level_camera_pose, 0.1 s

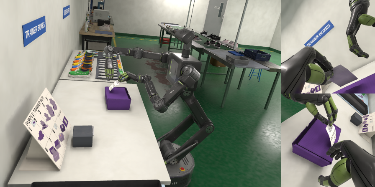R -173 659 1886, 7 99 10, 18 9 -98, 60, tips 15 9 124, 21 84 125, 4 85 125, -12 85 121, -28 87 109. L -92 645 1758, -81 54 -23, 51 84 15, 0, tips 15 -41 124, 21 -51 125, 4 -53 125, -12 -48 121, -27 -49 110. Base. Camera 839, 5 39 92, 99 -12 0
R457665722507599510518509402060t500500500i500500500m500500500r500500500l500500500 L477661690419554477551584515000t500500500i500500500m500500500r500500500l500500500 B500500500

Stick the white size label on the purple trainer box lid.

Ri500499500m500501500 L477666690419554475551584517000t501490496i499508496m500504498
